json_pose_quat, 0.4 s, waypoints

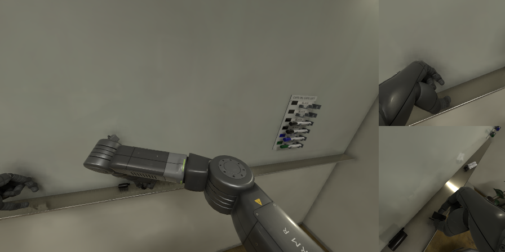R 627 3 841, 22 8 -97, 24 -97 -2, 6, tips 16 31 125, 16 60 126, 7 44 67, -10 41 59, -21 41 54. L 633 338 855, 30 -42 -86, -94 1 -33, 17, tips 15 -25 124, 16 -69 125, 7 -44 74, -10 -40 66, -21 -39 59. Base. Head -17 6. Camera 226 -25 1231, 89 -29 -35, -28 -96 8
{"right": {"position": [0.627, 0.003, 0.841], "rotation": [0.027, -0.985, -0.120, -0.117], "gripper": 0.006, "thumb": [0.016, 0.031, 0.125], "index": [0.016, 0.060, 0.126], "middle": [0.007, 0.044, 0.067], "ring": [-0.010, 0.041, 0.059], "little": [-0.021, 0.041, 0.054]}, "left": {"position": [0.633, 0.338, 0.855], "rotation": [0.032, 0.653, -0.709, 0.265], "gripper": 0.017, "thumb": [0.015, -0.025, 0.124], "index": [0.016, -0.069, 0.125], "middle": [0.007, -0.044, 0.074], "ring": [-0.010, -0.040, 0.066], "little": [-0.021, -0.039, 0.059]}, "base": [0.000, 0.000, 0.000], "head": [-0.300, 0.101]}

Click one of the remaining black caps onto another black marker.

{"right": {"position": [0.630, -0.004, 0.832], "rotation": [0.002, -0.980, -0.024, -0.199], "gripper": 0.000, "thumb": [0.017, 0.037, 0.123], "index": [0.017, 0.054, 0.124], "little": [-0.021, 0.040, 0.054]}, "left": {"position": [0.633, 0.338, 0.856], "gripper": 0.016, "thumb": [0.015, -0.024, 0.124], "index": [0.015, -0.069, 0.125], "middle": [0.006, -0.044, 0.074], "ring": [-0.010, -0.041, 0.066]}}
